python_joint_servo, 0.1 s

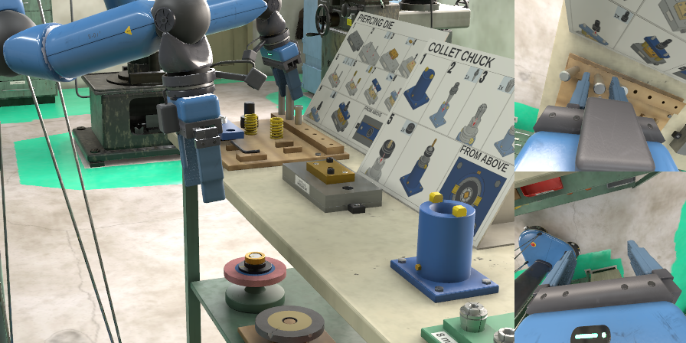R joints 8 19 88 1 -100 132, 574 -283 139, 13 -1 -99, 64 -76 9, 94. L joints 53 9 90 0 -80 0, 371 604 82, 20 26 -95, 80 -60 0, 38. Torso joints 830. Base. Camera 1061 -1270 489, -37 88 -29, 92 38 0
right.servo_j([0.141, 0.340, 1.530, 0.010, -1.744, 2.299])
right.gripper.move(0.094)
left.servo_j([0.929, 0.158, 1.572, 0.002, -1.400, 0.000])
left.gripper.move(0.038)
torso.move(0.830)
base.move(0.000, 0.000, 0.000)

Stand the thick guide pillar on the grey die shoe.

left.servo_j([0.929, 0.156, 1.573, 0.002, -1.399, 0.000])
left.gripper.move(0.000)
